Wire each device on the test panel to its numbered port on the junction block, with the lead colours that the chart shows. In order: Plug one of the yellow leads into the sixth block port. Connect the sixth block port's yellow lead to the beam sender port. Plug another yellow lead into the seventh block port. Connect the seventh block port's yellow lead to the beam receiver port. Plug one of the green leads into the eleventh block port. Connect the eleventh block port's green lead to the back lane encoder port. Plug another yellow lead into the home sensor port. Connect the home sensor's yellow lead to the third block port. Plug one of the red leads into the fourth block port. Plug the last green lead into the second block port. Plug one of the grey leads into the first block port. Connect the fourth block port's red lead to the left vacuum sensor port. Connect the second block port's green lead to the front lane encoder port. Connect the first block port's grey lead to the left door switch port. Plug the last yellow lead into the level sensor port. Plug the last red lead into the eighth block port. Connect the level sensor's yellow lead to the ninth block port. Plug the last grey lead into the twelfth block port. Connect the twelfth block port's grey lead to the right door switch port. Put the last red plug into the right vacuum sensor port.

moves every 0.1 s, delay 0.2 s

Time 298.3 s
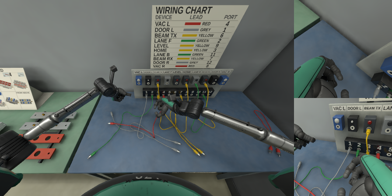C546 R502612330435576494495503600012t517528606i517566608m506544574r490541566l479539559e608575263 L465609360570568524565455438011t518472606i517435608m506457574r490460566l479461560e395575267 E500545

R437516505501505495500e438533522 L466486491511526502500
R436517504501505496500e435528518 L466486490511526501500
R436518504501506496500e434521515 L465487490511525500500
R437517504501506495500e432514512 L465486490511525500500
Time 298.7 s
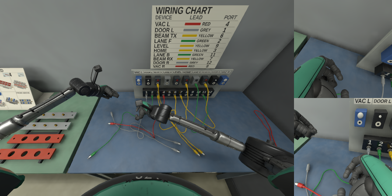C546 R476619331439579500502502600012t517528606i517566608m506544574r490541566l479539559e583589272 L451603356572569507538469413011t518472606i517435608m506457574r490460566l479461560e383564256 E500545

R442518504501505496500e436508508 L465486490511525499500
R451522504501504497500e445504504 L466487491511525497500
R464527503501503497500 L467487491510525496500
R478532502 L467486490510525495500
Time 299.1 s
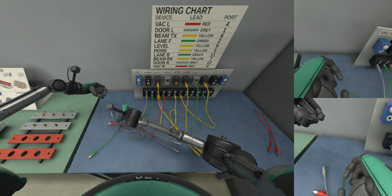C546 R452626333443582504509501600012t517528606i517566608m506544574r490541566l479539559e557593275 L437597351573568492505483402011t518472606i517435608m506457574r490460566l479461560e378557250 E500545

R491530501 L474488491508521495500
R499518501 L487493495505512497500
hold
hold
